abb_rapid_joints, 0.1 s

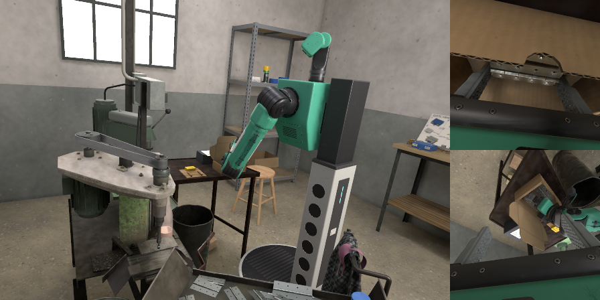R joints 46 47 -43 123 68 -90 7, 526 -181 490, 25 33 -91, -79 61 1, 108. L joints 25 7 -47 83 3 -70 40, 630 7 209, 53 -8 -85, 14 99 -1, 100. Torso joints 651. Base. Camera -765 1164 836, 75 -60 -27, -60 -79 9
T_ROB_R: MoveAbsJ [46.0,47.0,-42.9,123.3,67.8,-89.8,7.3], vmax, fine, tool0;
T_ROB_R: g_MoveTo 108.1;
T_ROB_L: MoveAbsJ [25.3,6.8,-47.2,83.1,3.0,-70.1,39.8], vmax, fine, tool0;
T_ROB_L: g_MoveTo 99.6;
Set_torso [650.9];
Set_base [0.0,0.0,0.0];

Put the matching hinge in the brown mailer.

T_ROB_L: MoveAbsJ [25.3,6.9,-47.1,83.1,3.0,-70.0,39.8], vmax, fine, tool0;
T_ROB_L: g_MoveTo 109.6;
